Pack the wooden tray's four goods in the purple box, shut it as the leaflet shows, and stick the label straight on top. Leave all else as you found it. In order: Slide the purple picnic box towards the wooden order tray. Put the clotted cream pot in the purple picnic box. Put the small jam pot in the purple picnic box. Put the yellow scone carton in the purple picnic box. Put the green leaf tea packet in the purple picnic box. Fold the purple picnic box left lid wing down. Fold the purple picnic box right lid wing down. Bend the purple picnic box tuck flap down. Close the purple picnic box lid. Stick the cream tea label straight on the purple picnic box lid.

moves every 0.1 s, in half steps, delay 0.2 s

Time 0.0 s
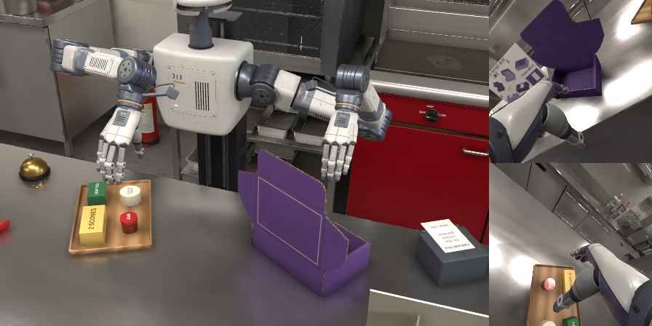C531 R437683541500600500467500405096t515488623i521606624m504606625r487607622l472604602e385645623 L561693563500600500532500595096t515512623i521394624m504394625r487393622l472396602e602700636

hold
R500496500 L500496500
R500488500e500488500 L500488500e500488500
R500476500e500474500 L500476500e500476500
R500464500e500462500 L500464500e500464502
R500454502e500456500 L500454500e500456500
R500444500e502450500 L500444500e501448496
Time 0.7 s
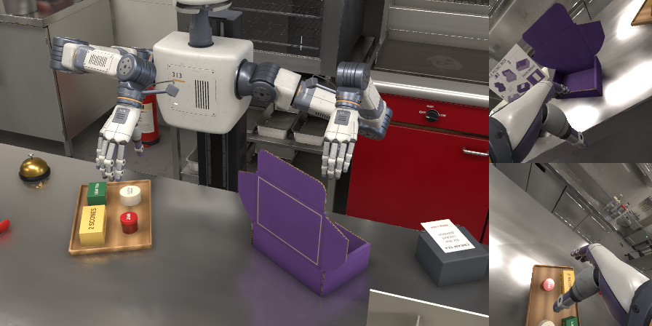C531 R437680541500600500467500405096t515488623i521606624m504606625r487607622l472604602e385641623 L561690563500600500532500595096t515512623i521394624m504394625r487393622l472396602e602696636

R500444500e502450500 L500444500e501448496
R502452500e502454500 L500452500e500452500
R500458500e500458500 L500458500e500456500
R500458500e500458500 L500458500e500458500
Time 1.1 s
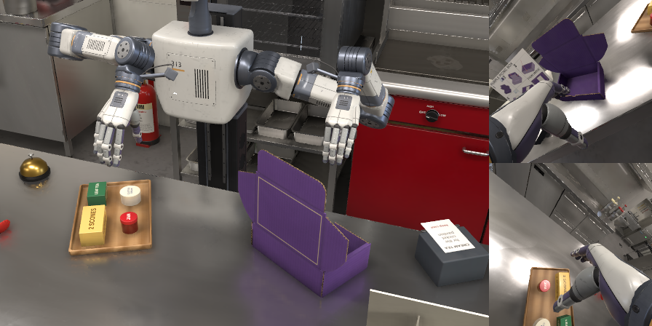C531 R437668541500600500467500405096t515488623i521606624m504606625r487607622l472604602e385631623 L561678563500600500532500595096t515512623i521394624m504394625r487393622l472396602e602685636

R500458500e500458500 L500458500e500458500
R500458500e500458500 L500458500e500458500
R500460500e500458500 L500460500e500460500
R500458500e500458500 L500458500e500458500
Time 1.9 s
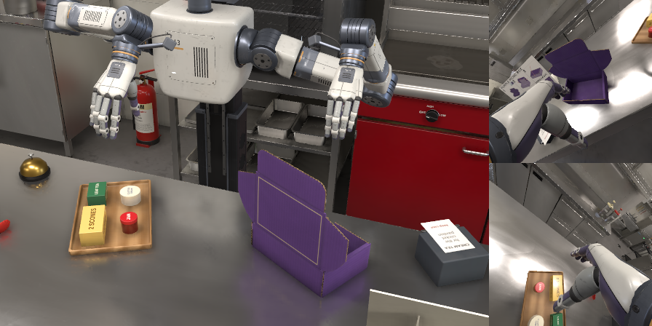C531 R437651541500600500467500405096t515488623i521606624m504606625r487607622l472604602e385614623 L561661563500600500532500595096t515512623i521394624m504394625r487393622l472396602e602668636

R500458500e500458500 L500458500e500458500
R500458500e500458500 L500458500e500458500
R500464500e498460500 L500464500e500462502
R500474500e496466499 L500474500e499470506
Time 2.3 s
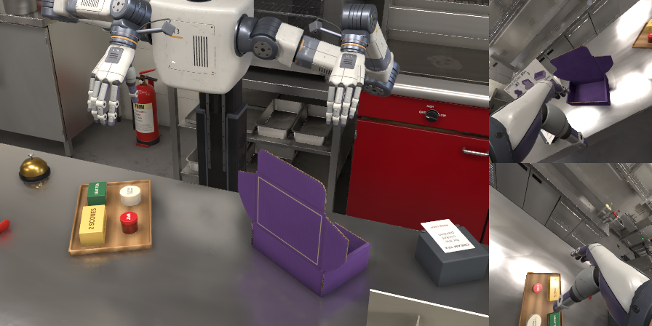C531 R437643541500600500467500405096t515488623i521606624m504606625r487607622l472604602e385605623 L561653563500600500532500595096t515512623i521394624m504394625r487393622l472396602e602659636

R500486500e496480499 L500486500e499482504
hold
hold
hold
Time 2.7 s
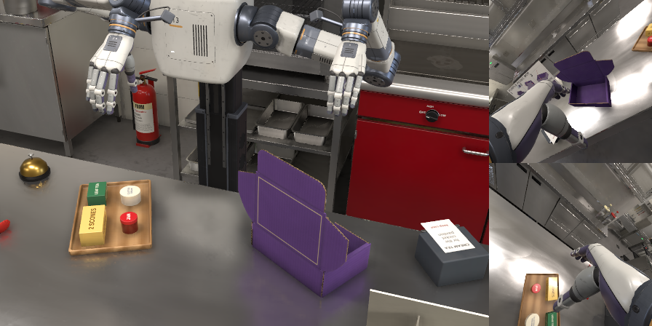C531 R437638542500600500467500405096t515488623i521606624m504606625r487607622l472604602e385600623 L561648563500600500532500595096t515512623i521394624m504394625r487393622l472396602e602655636

hold
hold
B500500501
R500500500 L500500500 B500500509
B500500523
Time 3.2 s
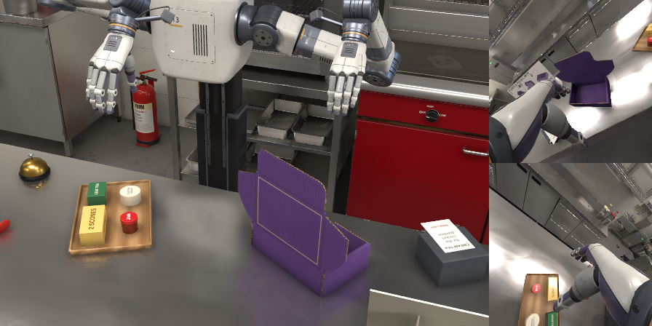C531 R437638541500600500467500405096t515488623i521606624m504606625r487607622l472604602e385600623 L561648563500600500532500595096t515512623i521394624m504394625r487393622l472396602e602655636

B500499539
B500499553
B500499563
B500499570
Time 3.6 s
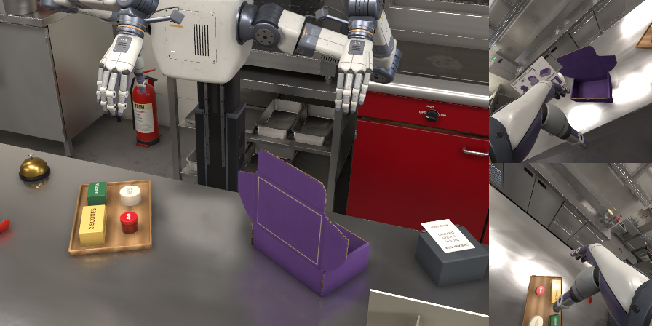C531 R448638539500600500475500403096t515488623i521606624m504606625r487607622l472604602e392600614 L571648570500600500525500597096t515512623i521394624m504394625r487393622l472396602e606655650

B500499574
B500499575
B500499570
B499499562
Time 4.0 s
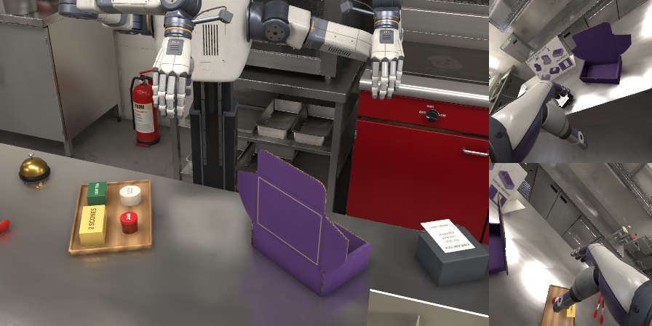C531 R484638537500600500498500400096t515488623i521606624m504606625r487607622l472604602e410600599 L597648596500600500502500600096t515512623i521394624m504394625r487393622l472396602e612656678

B499499551
B500499538
B500500522
hold
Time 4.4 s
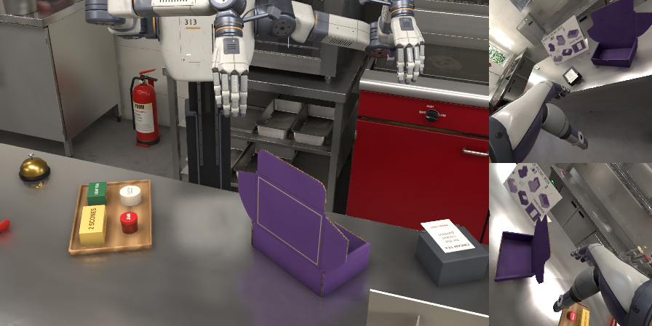C531 R507638541500600500512500401096t515488623i521606624m504606625r487607622l472604602e425600591 L609648615500600500487500599096t515512623i521394624m504394625r487393622l472396602e612656700

hold
hold
hold
hold
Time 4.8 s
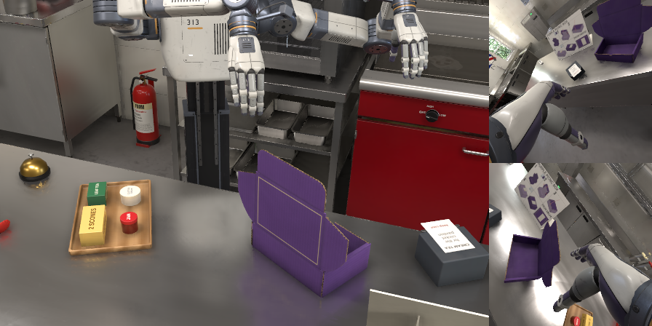C531 R510638541500600500515500401096t515488623i521606624m504606625r487607622l472604602e426600590 L611648618500600500485500599096t515512623i521394624m504394625r487393622l472396602e613655702

hold
R482516508t500509501i500491501m500491500r500491500l500493504 L490512481491500502500t500491501i500509501m500509500r500510500l500507504
R459536515502500500500t500512501i500488501m500488500r500488500l500491505 L477524459480502506500t500489501i500512501m500512500r500512500l500509505
R435554522504500501500t500507501i500494501m500489500r500489500 L463536440470504507500t500487501i500513501m500512500r500512500l501509504
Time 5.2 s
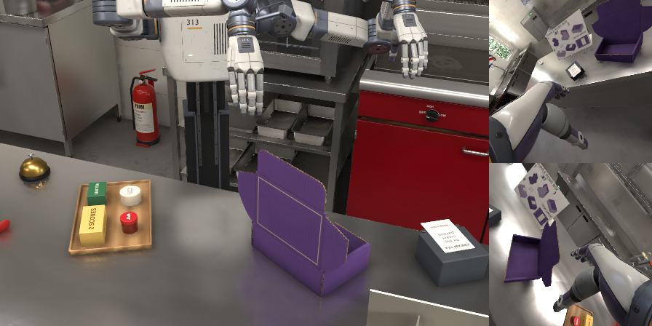C531 R509639542500600500515500401096t515490624i521603625m504604625r488605622l472603603e425601590 L610649617500600498485502599096t515510624i521397625m504396625r488396622l472397603e612656702

R424564527506500501500t500505500i500496500m500495500r500495500 L456542428463504508500t500488500i500511500m500512500r500512500l501510504
R421568530506500499500t500504500m500499500 L451548422461504509500t500488500i500511500m500512500r500512500l500508502
R421570530506500499500t500510501i500494500m500499500 L451552422461508509500t500498500i500499500m500501500r500505500l500506502
R423570531506500501500t500503500i500501500 L450550426466518504500t500491500i500503500m500502500r500505500l500505500
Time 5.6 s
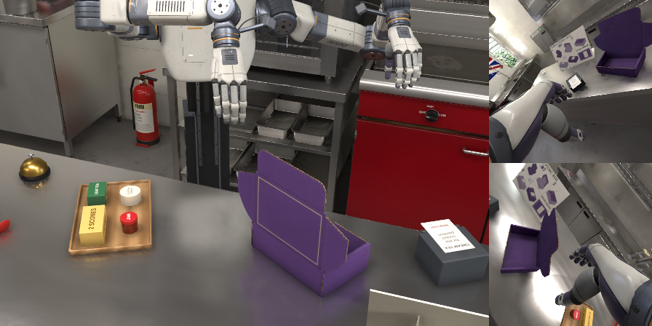C531 R497650547499600502515502401080t515499624i521594626m504594625r488594622l472595607e409605589 L603656604495598478487521597070t515495624i521412626m504410625r488411622l473408608e609665704

R421572530505500503500t500498500i500501500 L446548432473526500500t500496500i500504500m500505500l500504500
R421570530506500501500 L451538445485534494500i500503500m500505500e507490487
R421568528506500501500 L458528461496536491500m500501500
R419570530506500501500 L462522470501538488500t500489499i500505500m500502500r500501500
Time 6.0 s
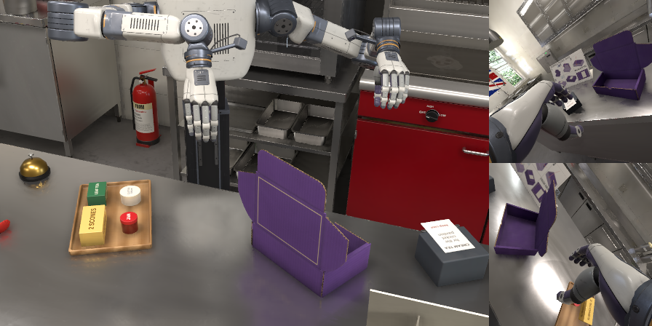C531 R481664553499600506515506401076t515503625i521593626m504593625r488594622l472595607e392612591 L592665589488591460499540592056t515488625i521417626m504416625r488417622l473416609e608669702

R421570530506500501500 L461520472501538488500t499500500i500503500m500502500
R420572532506500501500 L462522470501540488500t500494499i500503499m500504499
R423570531506500501500 L464520471503538488500t500506500i500499500m500501500
R428564528 L467518474503534488500t500504500i500499500
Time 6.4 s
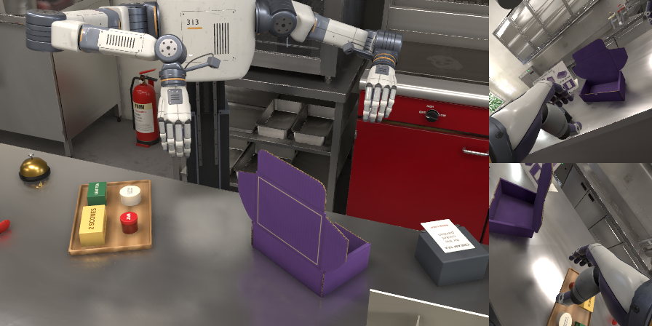C531 R462680560498599510515510402077t515501625i521593626m504593625r488594622l472595607e377620596 L583671582485592465531538587050t515484624i521420626m504419625r488418622l472416609e613659697

R434558525504500501500 L472516479502530490500m500499500e510470457
R434556525504500499500 L472518481502530490500e496530448
R430562526506500501500 L469522476502534490500
R423568529506500501500 L463522473501538488500
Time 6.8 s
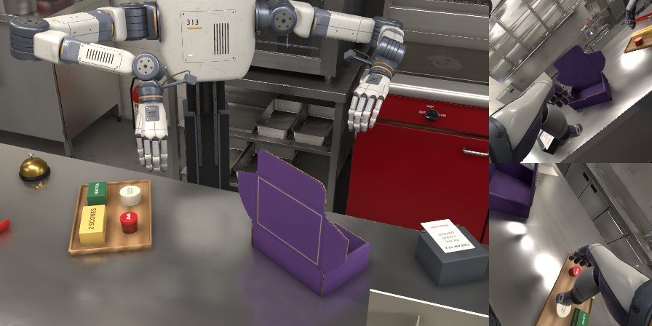C531 R449691565498599512515512402077t515501625i521593626m504593625r488594622l472595607e365627604 L578674578485594470551534579053t515487624i521419626m504419625r488418622l472416609e615653688

R423570529e447524557 L460520470501540486500
R429562528504500499500 L459520472503540486500
R443548521504500501500 L459520474503538486500
R464530514 L463520475501538486500
